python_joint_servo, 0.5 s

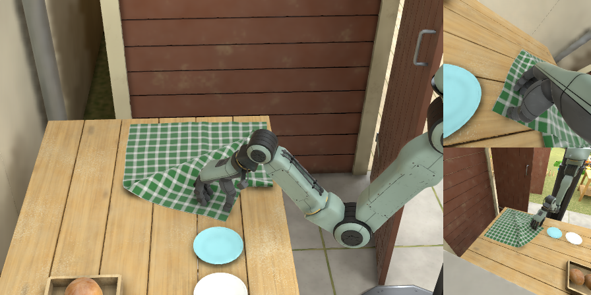R joints 15 21 117 -7 -101 8, 622 -154 21, 0 0 -100, 89 -46 0, 48, tips 19 23 149, 28 90 150, 5 90 150, -16 90 145. Torso joints 415. Camera 654 1113 1225, -3 -78 -62, -100 4 0
arm.servo_j([0.264, 0.364, 2.040, -0.129, -1.764, 0.143])
arm.gripper.move(0.048)
arm.move_thumb(0.019, 0.023, 0.149)
arm.move_index(0.028, 0.090, 0.150)
arm.move_middle(0.005, 0.090, 0.150)
arm.move_ring(-0.016, 0.090, 0.145)
torso.move(0.415)

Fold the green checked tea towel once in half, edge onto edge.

arm.servo_j([0.264, 0.357, 2.035, -0.129, -1.751, 0.145])
arm.gripper.move(0.044)
arm.move_thumb(0.020, 0.026, 0.148)
arm.move_index(0.027, 0.088, 0.150)
arm.move_middle(0.005, 0.086, 0.150)
arm.move_ring(-0.016, 0.087, 0.145)
